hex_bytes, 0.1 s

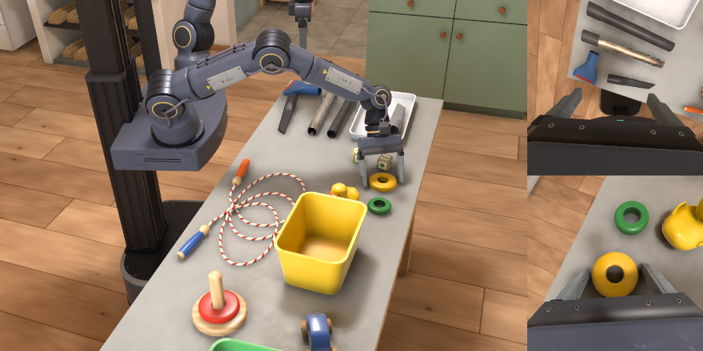R 276 1002 1328, 6 85 -52, -99 0 -12, 92. L 87 770 1772, 0 100 0, -9 0 -100, 110. Base. Camera 1778, -3 59 81, 100 5 0

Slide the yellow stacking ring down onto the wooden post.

800800800800800800689800800800800800800000800800800
